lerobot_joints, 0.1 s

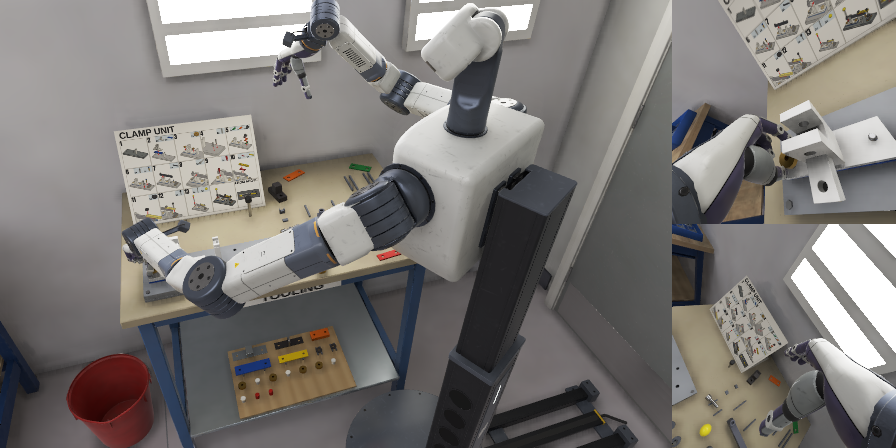R joints 79 15 -43 96 41 -115 49, 592 -73 462, 0 0 -100, 100 0 0, 96, tips 15 -12 123, 21 106 124, 4 106 125, -13 107 122, -28 104 102. L joints 49 41 -52 55 68 -43 -12, 693 379 60, 1 0 -100, -97 26 -1, 5, tips 0 -33 124, 30 -61 126, 7 -44 70, -10 -41 62, -22 -41 56. Torso joints 835. Base. Camera -319 777 1015, 51 -58 -63, -74 -67 2
{"right_j1.pos": 78.6, "right_j2.pos": 15.4, "right_j3.pos": -42.8, "right_j4.pos": 96.1, "right_j5.pos": 41.3, "right_j6.pos": -115.3, "right_j7.pos": 48.8, "right_grip.pos": 100, "right_thumb_x.pos": 14.9, "right_thumb_y.pos": -12.0, "right_thumb_z.pos": 123.1, "right_index_x.pos": 21.1, "right_index_y.pos": 105.6, "right_index_z.pos": 124.2, "right_middle_x.pos": 3.9, "right_middle_y.pos": 106.3, "right_middle_z.pos": 125.3, "right_ring_x.pos": -12.5, "right_ring_y.pos": 106.7, "right_ring_z.pos": 121.6, "right_little_x.pos": -28.1, "right_little_y.pos": 104.4, "right_little_z.pos": 102.2, "left_j1.pos": 49.1, "left_j2.pos": 41.0, "left_j3.pos": -51.8, "left_j4.pos": 54.8, "left_j5.pos": 68.3, "left_j6.pos": -42.6, "left_j7.pos": -12.4, "left_grip.pos": 5, "left_thumb_x.pos": 0.2, "left_thumb_y.pos": -32.6, "left_thumb_z.pos": 124.4, "left_index_x.pos": 30.5, "left_index_y.pos": -61.2, "left_index_z.pos": 125.6, "left_middle_x.pos": 6.6, "left_middle_y.pos": -44.4, "left_middle_z.pos": 70.1, "left_ring_x.pos": -10.1, "left_ring_y.pos": -41.2, "left_ring_z.pos": 62.4, "left_little_x.pos": -21.8, "left_little_y.pos": -40.6, "left_little_z.pos": 56.1, "t1.pos": 835.4, "forward.pos": 0.0, "left.pos": 0.0, "turn_left.pos": 0.0}

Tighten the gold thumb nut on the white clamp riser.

{"right_j1.pos": 78.6, "right_j2.pos": 15.4, "right_j3.pos": -42.8, "right_j4.pos": 96.1, "right_j5.pos": 41.3, "right_j6.pos": -115.3, "right_j7.pos": 48.8, "right_grip.pos": 100, "right_thumb_x.pos": 14.9, "right_thumb_y.pos": -12.0, "right_thumb_z.pos": 123.1, "right_index_x.pos": 21.1, "right_index_y.pos": 105.6, "right_index_z.pos": 124.3, "right_middle_x.pos": 3.9, "right_middle_y.pos": 106.3, "right_middle_z.pos": 125.3, "right_ring_x.pos": -12.6, "right_ring_y.pos": 106.7, "right_ring_z.pos": 121.6, "right_little_x.pos": -28.1, "right_little_y.pos": 104.4, "right_little_z.pos": 102.2, "left_j1.pos": 49.1, "left_j2.pos": 41.0, "left_j3.pos": -51.8, "left_j4.pos": 54.8, "left_j5.pos": 68.3, "left_j6.pos": -42.6, "left_j7.pos": -12.5, "left_grip.pos": 9, "left_thumb_x.pos": -0.8, "left_thumb_y.pos": -29.6, "left_thumb_z.pos": 124.4, "left_index_x.pos": 31.4, "left_index_y.pos": -64.2, "left_index_z.pos": 125.6, "left_middle_x.pos": 6.6, "left_middle_y.pos": -44.4, "left_middle_z.pos": 70.2, "left_ring_x.pos": -10.1, "left_ring_y.pos": -41.1, "left_ring_z.pos": 62.5, "left_little_x.pos": -21.1, "left_little_y.pos": -40.7, "left_little_z.pos": 55.3, "t1.pos": 835.4, "forward.pos": 0.0, "left.pos": -0.1, "turn_left.pos": 0.0}
